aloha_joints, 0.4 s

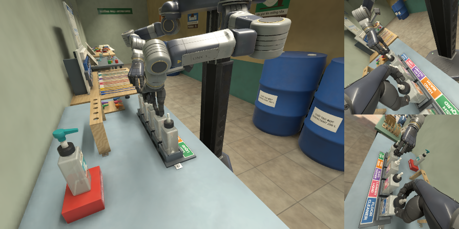R joints 53 77 -104 119 57 -49 26, 399 -73 955, 0 0 -100, 65 76 0, 26, tips 16 26 124, 24 67 125, 5 67 124, -10 43 56, -22 42 51. L joints 48 79 -93 74 117 -81 -89, 467 190 954, 0 1 -100, 35 94 1, 40, tips 16 -20 124, 24 -75 126, 6 -74 125, -10 -42 60, -22 -40 54. Torso joints 630. Base. Camera 759 663 1222, -53 -71 -46, -79 62 -5
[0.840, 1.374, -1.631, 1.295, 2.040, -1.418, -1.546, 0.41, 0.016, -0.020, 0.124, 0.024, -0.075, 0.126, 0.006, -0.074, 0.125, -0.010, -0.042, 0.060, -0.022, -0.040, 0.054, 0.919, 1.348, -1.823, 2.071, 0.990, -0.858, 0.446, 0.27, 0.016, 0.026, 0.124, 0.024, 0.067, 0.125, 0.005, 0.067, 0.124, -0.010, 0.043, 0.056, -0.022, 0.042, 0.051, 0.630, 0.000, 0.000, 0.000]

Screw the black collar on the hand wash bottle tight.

[1.091, 1.436, -1.768, 1.669, 1.828, -0.865, -0.723, 0.42, 0.015, -0.019, 0.124, 0.024, -0.075, 0.126, 0.006, -0.074, 0.125, -0.010, -0.040, 0.064, -0.021, -0.039, 0.058, 0.684, 1.099, -1.742, 2.150, 0.454, -1.550, 1.340, 0.12, 0.019, 0.041, 0.120, 0.023, 0.059, 0.123, 0.005, 0.061, 0.122, -0.010, 0.043, 0.056, -0.021, 0.041, 0.052, 0.630, 0.000, 0.000, 0.000]
